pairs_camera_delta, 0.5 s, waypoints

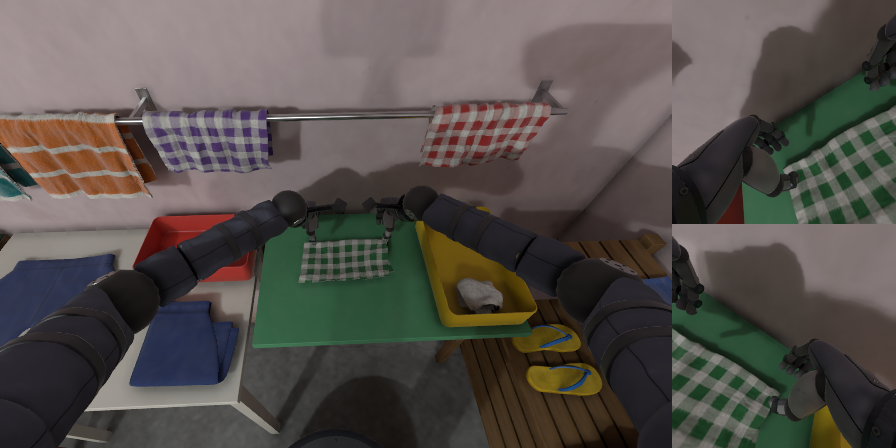R 129 14 835, -11 68 72, -8 -73 68, 43, tips 15 18 124, 21 76 125, 4 76 125, -13 76 121, -28 78 110. L -60 23 826, 12 67 73, 4 73 -68, 42, tips 15 -19 124, 21 -75 125, 4 -75 126, -12 -76 121, -27 -78 110. Base. Head 0 50. Camera 1529, 0 -64 -77

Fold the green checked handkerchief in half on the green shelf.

R: position x=+5 y=-16 z=-33 rotation rx=+3.0 ry=-5.2 rz=-5.7 grip=+2 thumb thumb_x=+0 thumb_y=-1 thumb_z=+0 index index_x=+0 index_y=+1 index_z=+0 middle middle_x=+0 middle_y=+1 middle_z=+0 ring ring_x=+0 ring_y=+1 ring_z=+0 little little_x=+0 little_y=+1 little_z=+0 | L: position x=-16 y=-14 z=-34 rotation rx=+3.3 ry=-0.3 rz=-0.2 grip=+1 thumb thumb_x=+0 thumb_y=-1 thumb_z=+0 index index_x=+0 index_y=+0 index_z=+0 middle middle_x=+0 middle_y=+0 middle_z=+0 ring ring_x=+0 ring_y=+0 ring_z=+0 little little_x=+0 little_y=+0 little_z=+0 | base forward=+0 left=+0 turn_left=+0.0 | head pan=+0.1 tilt=+0.0
